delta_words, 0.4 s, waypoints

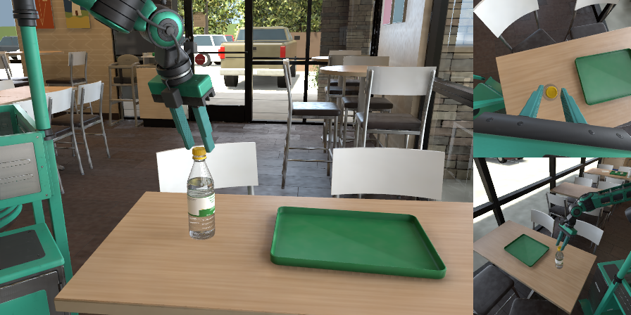R -86 233 856, 20 92 33, 87 -1 -50, 44. Camera 1212, 0 30 96, 100 1 0

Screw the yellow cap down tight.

R up 14 tipnear 5 ccw 20 tipright 6 close 28
